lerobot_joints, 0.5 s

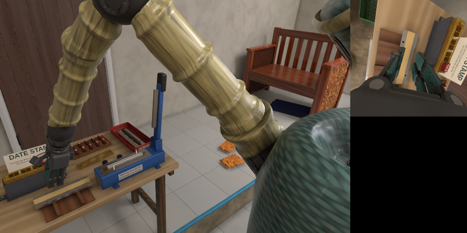R joints 142 -1 -26 113 54 -18 85, 718 -464 107, 32 -13 -94, 42 -87 27, 28. Torso joints 583. Base. Camera 415 259 695, -16 -87 -46, -98 18 0
{"j1.pos": 141.6, "j2.pos": -0.7, "j3.pos": -26.0, "j4.pos": 113.2, "j5.pos": 54.3, "j6.pos": -17.9, "j7.pos": 84.7, "grip.pos": 25, "t1.pos": 583.4, "forward.pos": 0.0, "left.pos": 0.0, "turn_left.pos": 0.0}

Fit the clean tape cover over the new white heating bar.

{"j1.pos": 137.4, "j2.pos": -3.5, "j3.pos": -29.5, "j4.pos": 109.3, "j5.pos": 51.7, "j6.pos": -26.4, "j7.pos": 89.2, "grip.pos": 61, "t1.pos": 583.2, "forward.pos": 0.0, "left.pos": 0.0, "turn_left.pos": 0.0}
